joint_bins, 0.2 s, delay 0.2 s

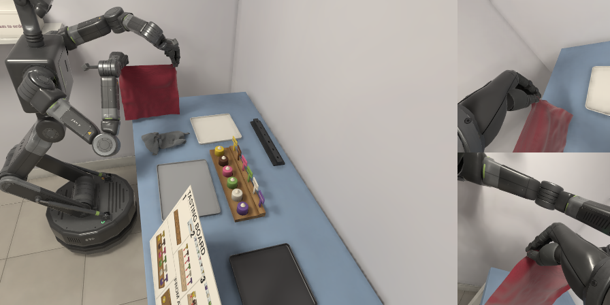R joints 50 31 -27 136 83 -66 2, 314 6 1124, 10 59 -80, 15 78 60, 0, tips 17 43 124, 24 49 125, 6 47 125, -10 43 56, -22 42 51. L joints 113 -1 -95 64 70 -108 104, 572 15 1127, 7 8 -99, -67 -74 -10, 0, tips 16 -49 124, 24 -53 125, 6 -47 124, -10 -43 56, -22 -42 51. Torso joints 288. Base. Camera 427 -1374 1770, 24 72 -66, 96 -26 7

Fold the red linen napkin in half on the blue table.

128 128 128 128 128 128 128 0 128 128 128 128 128 128 128 128 128 128 128 128 128 128 128 128 128 128 128 128 128 128 0 128 128 128 128 128 128 128 128 128 128 128 128 128 128 128 128 128 128 128
